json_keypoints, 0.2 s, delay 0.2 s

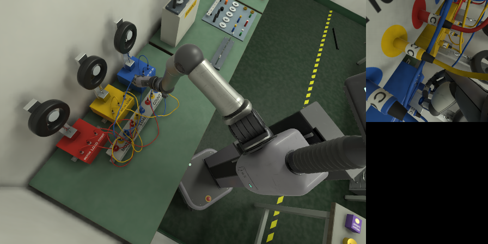R 249 -654 90, -10 -86 -50, 99 -12 0, 1, tips 13 31 90, 15 52 92, 5 37 53, -9 36 47. Base. Camera 428 -128 891, -31 -24 -92, -86 48 17
{"arm": {"points": [261.4, -550.5, 149.8, 238.5, -652.8, 90.3, 259.7, -655.3, 90.4], "thumb": [13.0, 30.8, 89.7], "index": [14.8, 52.1, 91.5], "middle": [4.9, 37.4, 52.9], "ring": [-8.8, 35.9, 46.6]}, "base": [0.0, 0.0, 0.000]}

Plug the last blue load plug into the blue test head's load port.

{"arm": {"points": [258.6, -551.2, 127.8, 235.6, -653.1, 67.8, 255.4, -655.5, 67.7], "thumb": [18.5, 53.2, 73.7], "index": [19.8, 31.0, 76.3], "middle": [5.0, 36.9, 53.3], "ring": [-9.0, 35.9, 46.4]}, "base": [-0.1, 0.0, 0.000]}
